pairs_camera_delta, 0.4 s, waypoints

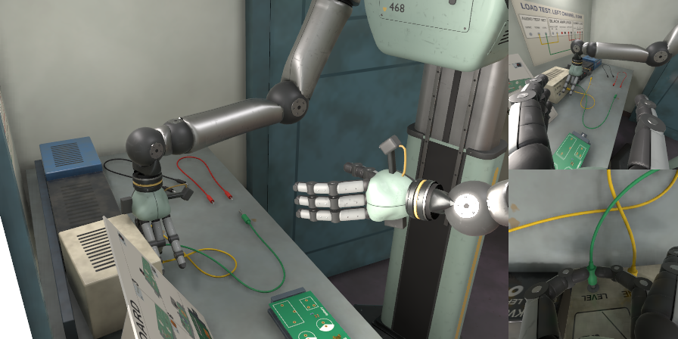R -220 172 1098, -2 93 36, 55 31 -78, 6, tips 0 -15 129, 23 103 129, 0 9 131, -23 102 130. L 126 24 856, -77 -13 63, 63 -35 69, 126, tips 0 76 145, 23 -74 147, 0 -74 147, -23 -74 147. Base. Camera 691, 0 -89 -45

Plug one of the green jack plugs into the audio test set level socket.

R: position x=-6 y=+1 z=-5 rotation rx=-4.6 ry=-6.6 rz=+12.1 grip=-6 thumb thumb_x=+0 thumb_y=+16 thumb_z=-11 index index_x=+0 index_y=+0 index_z=+0 middle middle_x=+0 middle_y=-25 middle_z=-20 ring ring_x=+0 ring_y=+0 ring_z=+0 | L: position x=+0 y=+0 z=+0 rotation rx=-0.1 ry=+0.0 rz=-0.1 | base forward=+0 left=+0 turn_left=+0.0
